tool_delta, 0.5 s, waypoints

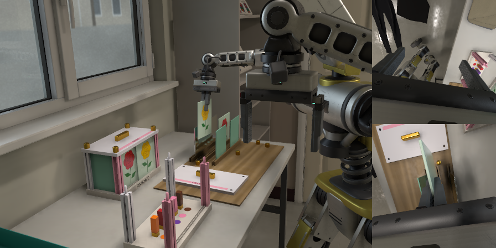R 64 376 1540, -15 94 -31, -89 1 46, 3. L 157 213 617, 0 100 0, -86 0 51, 110. Base. Camera 626, -1 28 96, 100 4 0

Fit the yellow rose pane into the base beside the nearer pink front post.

R705491517511545500497 L500500500
